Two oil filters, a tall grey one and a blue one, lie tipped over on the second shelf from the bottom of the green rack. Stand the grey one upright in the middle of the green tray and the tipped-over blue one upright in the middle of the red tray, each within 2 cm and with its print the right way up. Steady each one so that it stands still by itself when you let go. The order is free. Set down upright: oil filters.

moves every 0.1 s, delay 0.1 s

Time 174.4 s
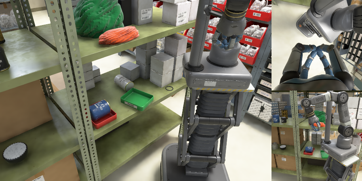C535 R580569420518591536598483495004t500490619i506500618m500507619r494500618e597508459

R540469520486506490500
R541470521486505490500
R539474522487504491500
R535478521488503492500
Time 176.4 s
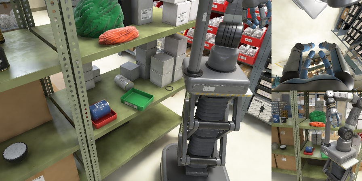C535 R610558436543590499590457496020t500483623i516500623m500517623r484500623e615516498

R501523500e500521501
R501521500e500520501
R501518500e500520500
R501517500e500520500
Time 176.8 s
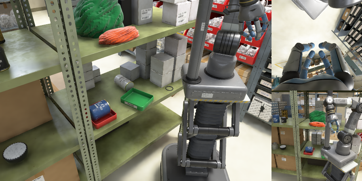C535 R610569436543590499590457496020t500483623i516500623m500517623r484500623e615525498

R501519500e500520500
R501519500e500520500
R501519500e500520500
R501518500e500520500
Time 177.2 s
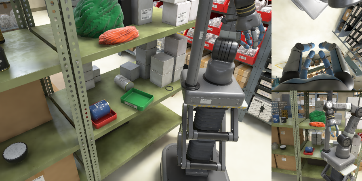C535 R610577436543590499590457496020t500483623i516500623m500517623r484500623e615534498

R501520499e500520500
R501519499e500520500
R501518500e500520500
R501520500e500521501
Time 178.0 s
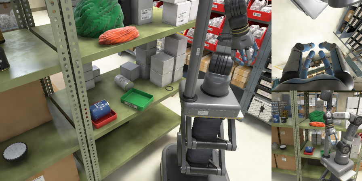C535 R610595436543590499590457496020t500483623i516500623m500517623r484500623e615552498

R501521500e500521500
R501522500e500521501
R501521500e500521500
R501520500e500521500
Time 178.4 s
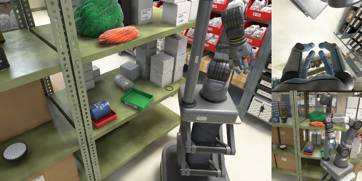C535 R610604436543590499590457496020t500483623i516500623m500517623r484500623e615561498

R501519500e500521500
R500520500e500521500
R500520500e500521500
R501521500e500521500
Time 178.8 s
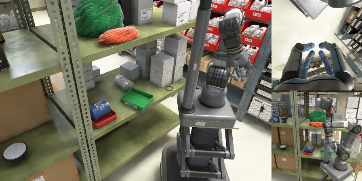C535 R610613436543590499590457496020t500483623i516500623m500517623r484500623e615570498

R501520500e500521501
R501520500e500521500
R501519500e500521500
R501517500e500521500
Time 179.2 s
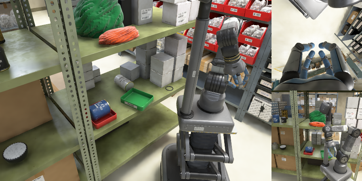C535 R610622436543590499590457496020t500483623i516500623m500517623r484500623e615580498

R501512500e500519499
R501508500e500512499
R501504500e500505500
hold
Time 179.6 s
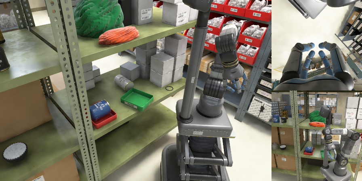C535 R610627436543590499590457496020t500483623i516500623m500517623r484500623e615587498

hold
hold
R503498504497501502500
R504496510493502505500
R503494515491504507500
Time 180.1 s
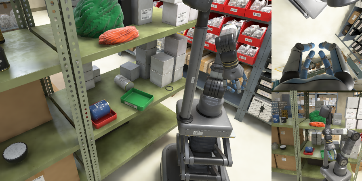C535 R610627436542591497591458496020t500483623i516500623m500517623r484500623e616588499

R500494518491505509500
R493495520491505512500
R485497523493506514500
R478499525497507516500
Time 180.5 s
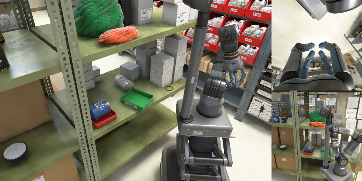C535 R609625444529594481595470495020t500483623i516500623m500517623r484500623e623595511

R473500526501508516500
R471500528505509515500
R472500530509510514500
R474500532511511512500
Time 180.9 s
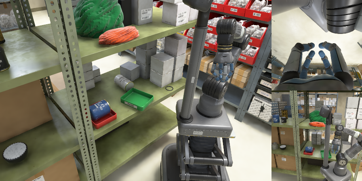C535 R598625455505598479598492484020t500483623i516500623m500517623r484500623e638601510

R476500534513512509500
R481499535513512507500
R484499536513512506500
R487500535512513505500
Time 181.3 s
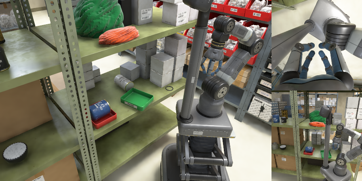C535 R587625470488599496594510468020t500483623i516500623m500517623r484500623e648602498

R488502535512514505500
R488504533510514507500
R486507531508514508500
R480510526506513509500
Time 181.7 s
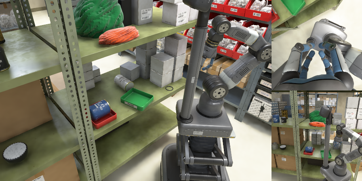C535 R582626485481597514585523452020t500483623i516500623m500517623r484500623e653603480

R474513522503511510500
R468518518499510510500
R463521512495508509500
R458525508491507508500
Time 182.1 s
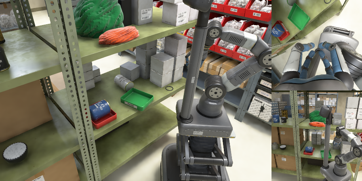C535 R571632495472593522571536440020t500483623i516500623m500517623r484500623e650601466

R456528505487507506500
R456531503485507504500
R456532502484508503500
R458532502484509503500
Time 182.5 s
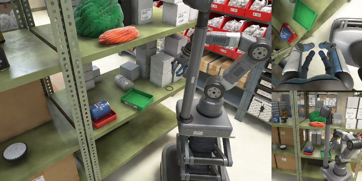C535 R552644497466594509561529427020t500483623i516500623m500517623r484500623e635592465

R458532502485509502500
R458533502486510501500
R457533502487511501500
R457531502489511502500
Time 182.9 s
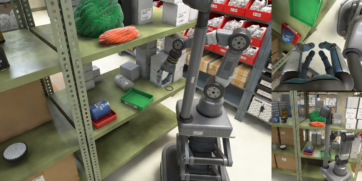C535 R534658498465593493550512414020t500483623i516500623m500517623r484500623e614584474

R456529501491510502500
R453526498493508502500
R451522495495506502500
R450517492497504503500
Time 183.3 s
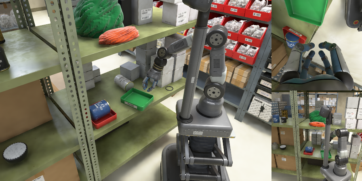C535 R514671498462591486537501407020t500483623i516500623m500517623r484500623e592585483

R450513489499502504500
R450509487501499505500
R449507486502497505500
R450505485503494504500
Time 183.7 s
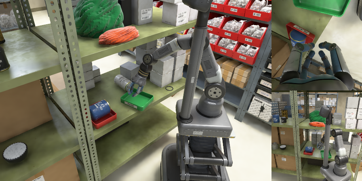C535 R492677494457589485534501406020t500483623i516500623m500517623r484500623e575592486

R452503486505493504500
R456501487507492504500
R460500489508491504500
R465501493509490503500
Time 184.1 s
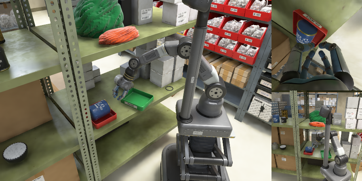C535 R472678489454588488543510410020t500483623i516500623m500517623r484500623e561601485

R469501497509491502500
R475500500509492502500
R480499503509494502500
R485499504508495501500
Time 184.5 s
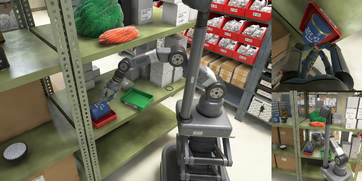C535 R458679488453588493555523419020t500483623i516500623m500517623r484500623e551611484

R490499504507496501500
R495499503
hold
hold
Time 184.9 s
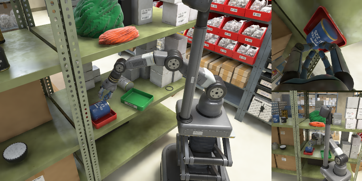C535 R453679490453588499559531425020t500483623i516500623m500517623r484500623e547616483

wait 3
R501498499
R501497499
hold
hold
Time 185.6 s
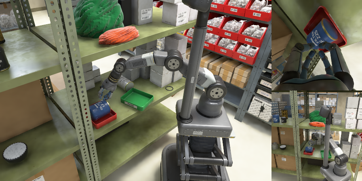C535 R453679490452588499559531425020t500483623i516500623m500517623r484500623e547616483

hold
Rt500498501i505500502m500503501r496500501
Rt500484504i523500505m500516504r478500505
Rt500464505i554500500m500536505r446500500
Rt500453500i568500488m500548500r431500488
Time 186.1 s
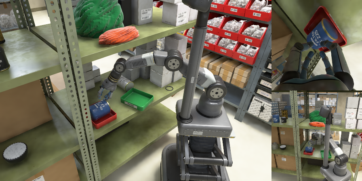C535 R453679490452588499559531425037t500474626i528500627m500525626r473500627e547616483

Rt500460496i552500486m500542496r447500486
Rm500526494
Rt500490497i511500493r488500492
Rt500497498i509500493r494500495
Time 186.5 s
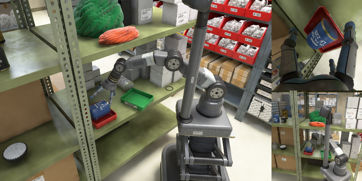C535 R453679490452588499559531425126t500429624i587500616m500570625r412500615e547616483

Ri508500493
R500505500501500499500t500510500i506500495m500489500r493500494
R496514500501499499500t500507502i503500498m500494502r493500494
R492522500501499499500t500513503i498500502m500481504r496500497
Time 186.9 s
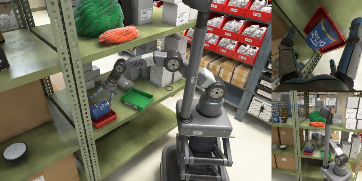C535 R452681490453588499559531426121t500433624i595500609m500567624r409500613e547617483

R491527501502499499500t500502499i500500499m500498499r496500496
R492528500502499499500t500499498m500501498r497500497
R493526500t500498498m500505497
R495522500t500502499i503500497m500501498
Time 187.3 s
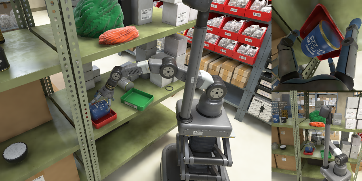C535 R448693490455589500561531427112t500437624i593500611m500562624r407500611e542627483

R496518500500500500500t500510501i502500498m500486501r498500498
R497515500t500502500i503500497m500498500r497500497
R498512500i502500498r498500498
R499507500i502500498r498500498
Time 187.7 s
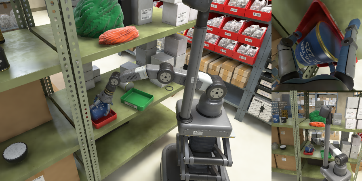C535 R446701490455589500561531427101t500442624i592500612m500556624r407500612e539635484

Ri504500496m500503499
Rr498500498
Rr498500498
Rr498500498
Rt500513500m500488500r495500495
Rt500512500
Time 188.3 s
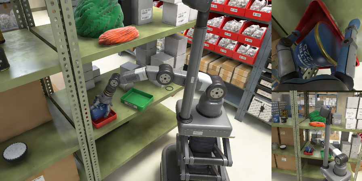C535 R446702490455589500561531427107t500440623i592500612m500560623r410500613e539637484

Rm500488500
Rt500504499m500499500
Rt500502500i503500497m500486499r497500497
Rt500513499i501500500m500471496r499500499
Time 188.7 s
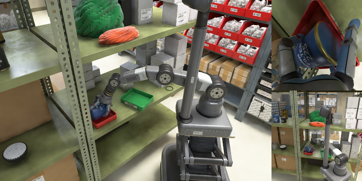C535 R446702490455589500561531427089t500450623i592500612m500552623r408500612e539637484

Rt500522497i498500502m500459490r502500502
Rt500524497i496500503m500463491r504500503
Rt500531494i495500504m500460488r504500503
Ri495500504r504500503
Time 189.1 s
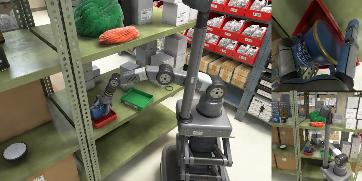C535 R446702490455589500561531427085t500449623i590500614m500547623r411500615e539637484

Ri495500503r504500502
Rt500530494i497500502
hold
R501494499t500529494i497500502r505500503
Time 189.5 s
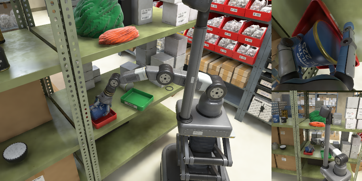C535 R446702490455589500561531427085t500449623i585500617m500548623r416500618e539637484

R500485499
R500474498i498500501r506500503
R502466497
R503463497
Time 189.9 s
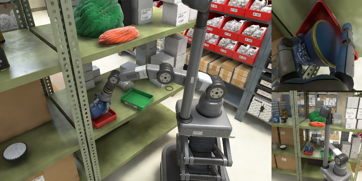C535 R445696490455589500561531427085t500450623i582500619m500548623r420500620e539635483

R505468498i498500501r504500502
R506476501500502500500
R507484507499504501500
R509490513499506502500i498500501
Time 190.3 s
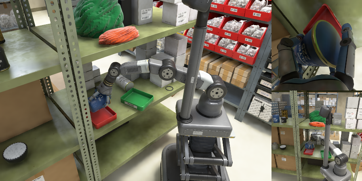C535 R447684490455589501560531426085t500450623i581500620m500548623r421500620e541629483

R512494518499507502500
R516497522499509502500
R520499525498510502500i498500501
R523500527498511502500
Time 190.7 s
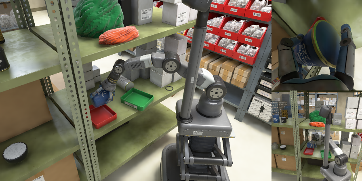C535 R452683498453588505549531419085t500450623i579500620m500548623r421500620e545620485

R527501528499512502500
R531502530500513501500
R535502531500513501500
R538502531499513501500
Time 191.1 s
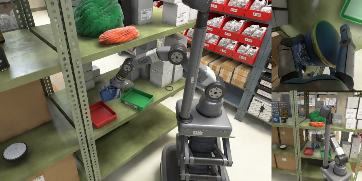C535 R464684511452587512533531411085t500450623i578500621m500548623r421500620e553610489

R542502532499513501500
R544501532500513500500
R545500531501513499500
R545499529501513498500
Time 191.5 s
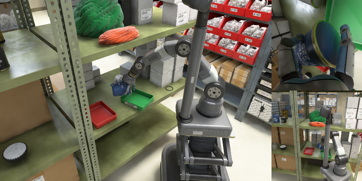C535 R482686525454587521514530406085t500450623i578500621m500548623r421500620e562601493

R545499529501513498500
R545499528501512498500
R546498527502512497500
R547499527502513497500
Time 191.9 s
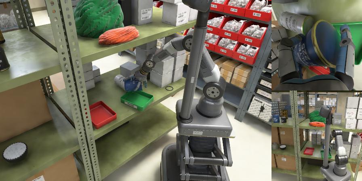C535 R502686538461587530497531405085t500450623i578500621m500548623r421500620e571595495

R547500526502513497500
R546502524502513497500
R544504522503512497500
R537507518503509497500
